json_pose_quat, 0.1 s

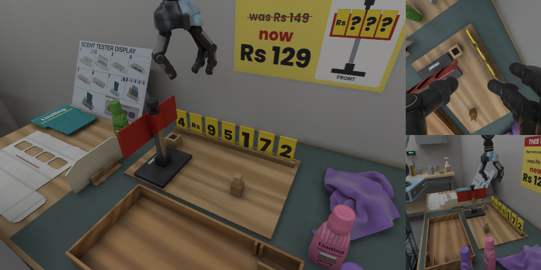R 696 -14 1123, 9 6 -99, 92 -39 6, 45, tips 0 -36 176, 30 63 178, 0 33 178, -30 63 178. Camera 262 -505 1349, 58 58 -57, 68 -73 -5
{"arm": {"position": [0.696, -0.014, 1.123], "rotation": [0.002, -0.832, -0.552, -0.053], "gripper": 0.045, "thumb": [0.000, -0.036, 0.176], "index": [0.030, 0.063, 0.178], "middle": [0.000, 0.033, 0.178], "ring": [-0.030, 0.063, 0.178]}}

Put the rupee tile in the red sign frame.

{"arm": {"position": [0.713, -0.013, 1.102], "rotation": [0.016, -0.741, -0.669, -0.067], "thumb": [0.000, -0.035, 0.175], "middle": [0.000, 0.033, 0.177]}}
